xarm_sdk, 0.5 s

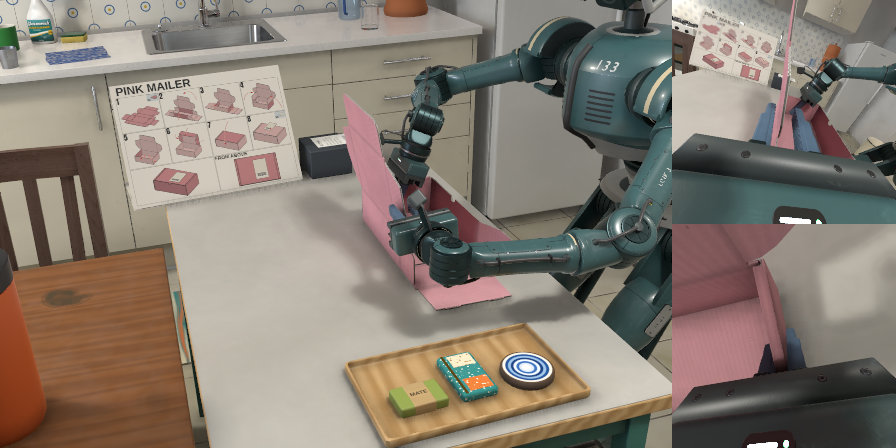R 503 -127 823, 39 0 -92, 1 -100 1, 9. L 579 156 949, 1 -100 0, -100 -1 8, 25. Base. Camera 1000 1309 1515, -22 -87 -43, -96 27 -4
right.set_servo_cartesian([502.7, -127.4, 823.4, 179.5, -22.9, 0.6])
right.set_gripper_position(69)
left.set_servo_cartesian([578.7, 155.7, 949.2, 88.8, -85.2, 1.5])
left.set_gripper_position(190)
base.move(0.0, 0.0, 0.0)

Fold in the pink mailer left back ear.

right.set_servo_cartesian([502.1, -127.2, 820.4, 179.5, -22.9, 0.8])
right.set_gripper_position(34)
left.set_servo_cartesian([590.2, 195.6, 932.3, 127.5, -73.1, -33.8])
left.set_gripper_position(71)
base.move(0.0, -0.1, 0.0)
